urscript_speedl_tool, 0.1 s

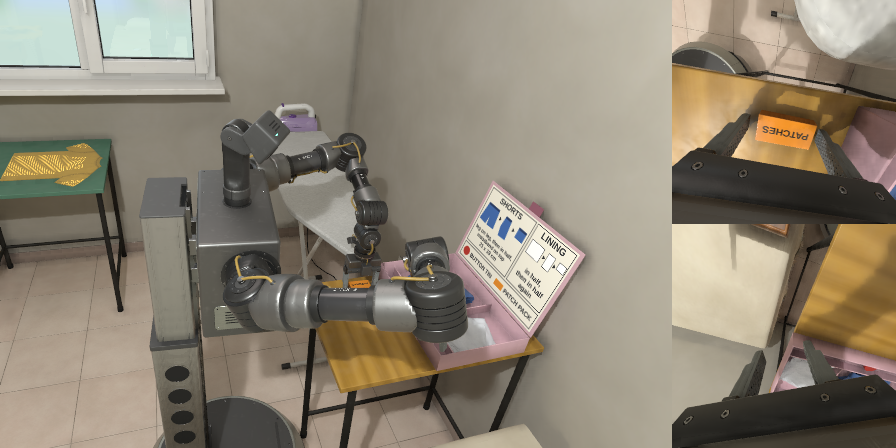R 325 879 889, 25 97 8, -72 13 68, 53. L 175 1037 1284, 0 100 0, 97 0 25, 91. Base. Camera 1049, 5 53 85, 100 -9 0

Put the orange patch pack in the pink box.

speedl(in_tool([0.000, 0.000, 0.000, 0.00, 0.00, 0.00]), a=5) # right
rq_move(133) # right
speedl(in_tool([-0.001, 0.002, 0.003, 0.00, 0.00, 0.00]), a=5) # left
rq_move(52) # left
set_base([0.000, 0.000, 0.00])
